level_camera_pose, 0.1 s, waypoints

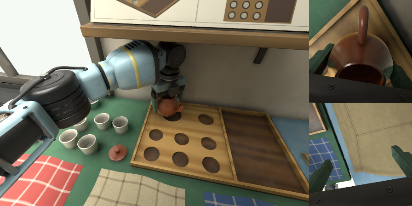R 522 179 49, 0 100 0, 98 0 -20, 110. L 49 366 419, 1 100 1, 89 -1 45, 94. Base. Head 12 40. Camera 1205, 0 64 76, 100 0 0
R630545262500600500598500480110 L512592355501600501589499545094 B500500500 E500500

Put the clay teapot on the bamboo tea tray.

L513592355501600501585499553089
